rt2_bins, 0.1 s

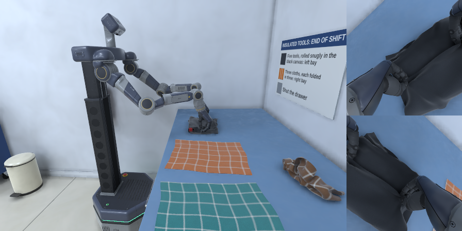R 622 -99 838, -35 7 -94, 94 8 -34, 0, tips 15 47 122, 22 56 125, 4 56 124, -13 52 121, -28 54 110. L 621 104 839, -35 -7 -94, -94 7 34, 0, tips 15 -46 121, 22 -55 126, 5 -55 124, -13 -50 121, -27 -52 109. Base. Camera 587 -1226 1282, -12 95 -30, 99 12 -4

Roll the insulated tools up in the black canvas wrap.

0 129 128 128 128 128 128 254 128 125 130 128 129 129 128 129 128 128 129 128 128 129 128 129 128 128 128 128 128 255 127 132 130 128 126 129 128 128 128 128 127 128 128 128 128 128 128 128
